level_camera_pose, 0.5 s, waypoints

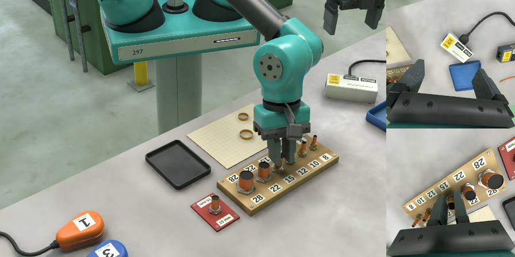R 172 663 752, 7 97 -25, -97 0 -26, 16. L 355 537 1055, 0 100 0, 97 0 26, 94. Camera 729, 0 62 78, 100 0 0
R543666438507597475403500474016 L589634514500600500597500526094

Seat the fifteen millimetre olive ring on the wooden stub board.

R543667438507597475403500475000
